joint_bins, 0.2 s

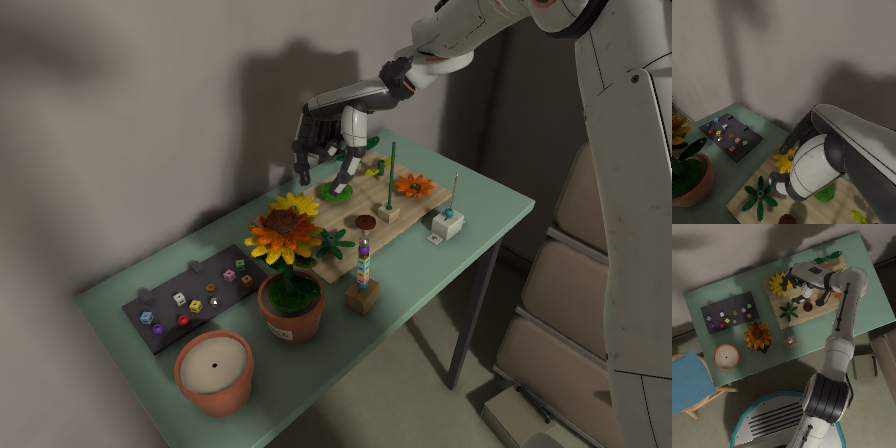R joints 37 45 78 -105 -78 128, 663 -211 899, -13 45 -88, 94 33 3, 22, tips 22 35 177, 22 93 179, 8 62 105, -14 57 93, -30 55 84. Torso joints 497. Base. Camera 156 181 1368, 57 -48 -67, -65 -76 -2

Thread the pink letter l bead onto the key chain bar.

116 133 132 129 134 120 15 128 134 128 128 125 128 128 128 128 128 128 128 128 128 128 128 128 128 128
